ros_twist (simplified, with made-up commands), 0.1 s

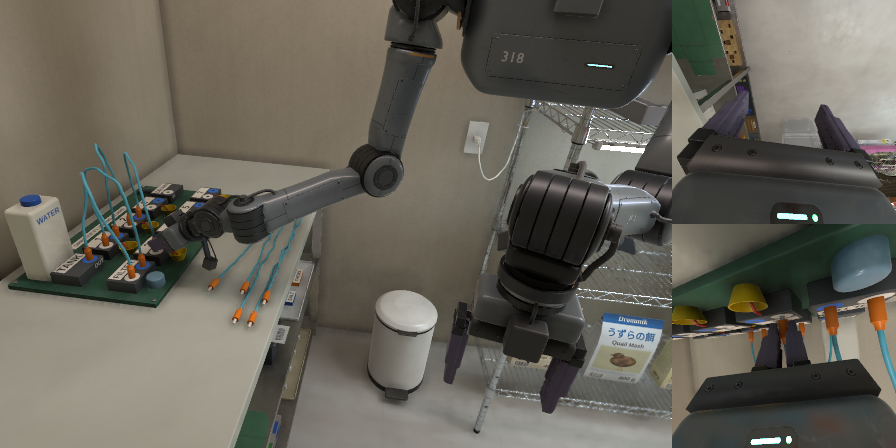R 248 -748 67, -7 -84 -55, 100 -5 -4, 12. L 535 -32 226, 0 0 -100, 0 100 0, 94. Base. Camera 905 -124 590, -84 -25 -48, -32 95 6

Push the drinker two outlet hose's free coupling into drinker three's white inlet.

right_twist: {linear: {x: -0.007, y: 0.015, z: -0.042}, angular: {x: 0.08, y: 0.02, z: 0.00}}
right_gripper: {position: 0.000}
left_twist: {linear: {x: 0.000, y: 0.000, z: 0.000}, angular: {x: 0.00, y: 0.00, z: 0.00}}
left_gripper: {position: 0.094}
cmd_vel: {linear: {x: 0.000, y: 0.000}, angular: {z: 0.00}}
